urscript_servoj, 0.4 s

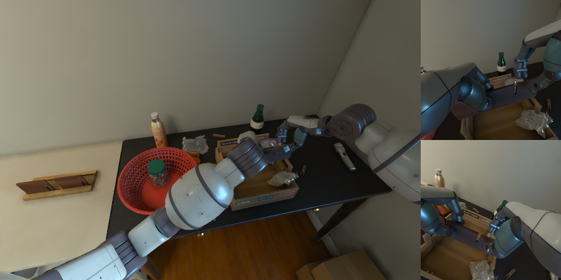R joints 62 51 -56 105 62 -53 25, 711 -153 1001, -2 24 -97, 90 43 9, 30, tips 21 33 153, 30 83 155, 6 83 154. L joints 36 12 -42 115 -9 -86 76, 662 -52 971, 30 -34 -89, -89 -44 -14, 0, tips 22 -46 153, 31 -67 154, 5 -67 154. Torso joints 545. Base. Head 12 44. Camera 140 17 1528, 70 15 -69, 21 -98 0
servoj([1.0855, 0.8844, -0.9784, 1.8278, 1.0898, -0.9297, 0.4350]) # right
rq_move(191) # right
set_thumb([0.021, 0.033, 0.153]) # right
set_index([0.030, 0.083, 0.155]) # right
set_middle([0.006, 0.083, 0.154]) # right
servoj([0.6218, 0.2174, -0.7244, 2.0110, -0.1586, -1.5065, 1.3286]) # left
rq_move(254) # left
set_thumb([0.022, -0.046, 0.153]) # left
set_index([0.031, -0.067, 0.154]) # left
set_middle([0.005, -0.067, 0.154]) # left
set_torso([0.545])
set_base([0.000, 0.000, 0.0000])
set_head([0.2108, 0.7676])

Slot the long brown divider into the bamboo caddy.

servoj([1.0612, 0.8783, -0.9839, 1.8137, 1.0712, -0.9032, 0.4279]) # right
set_thumb([0.021, 0.032, 0.153]) # right
set_index([0.030, 0.083, 0.154]) # right
servoj([0.6209, 0.2180, -0.7241, 2.0117, -0.1582, -1.5061, 1.3289]) # left
rq_move(255) # left
set_thumb([0.025, -0.068, 0.145]) # left
set_index([0.029, -0.053, 0.148]) # left
set_middle([0.006, -0.060, 0.150]) # left
set_base([0.000, 0.000, 0.0004])
set_head([0.2083, 0.7676])
